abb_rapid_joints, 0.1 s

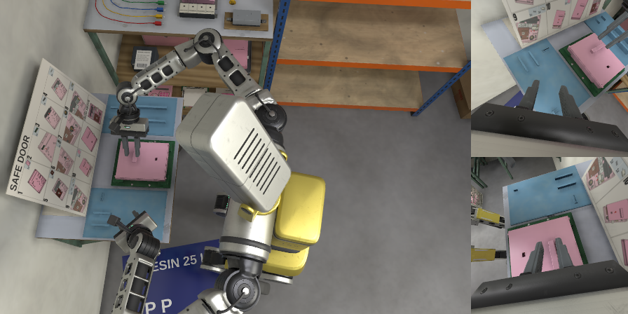R joints 93 48 -107 90 -51 58 -71, 470 -132 76, -8 61 -79, 99 13 1, 25. L joints 109 49 -121 136 -133 48 70, 406 91 100, 52 -38 -77, -59 -81 0, 40. Torso joints 354. Base. Camera 79 231 1204, 4 -35 -94, -98 -20 3
T_ROB_R: MoveAbsJ [93.5,47.9,-106.9,90.2,-50.6,57.7,-71.2], vmax, fine, tool0;
T_ROB_R: g_MoveTo 24.9;
T_ROB_L: MoveAbsJ [108.5,49.0,-120.7,135.9,-133.2,48.4,69.8], vmax, fine, tool0;
T_ROB_L: g_MoveTo 40.4;
Set_torso [354.1];
Set_base [0.0,0.0,0.0];

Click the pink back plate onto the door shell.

T_ROB_R: MoveAbsJ [98.4,54.4,-109.1,93.5,-49.7,57.3,-67.2], vmax, fine, tool0;
T_ROB_R: g_MoveTo 31.9;
T_ROB_L: MoveAbsJ [108.7,49.0,-120.7,135.9,-133.0,48.4,69.8], vmax, fine, tool0;
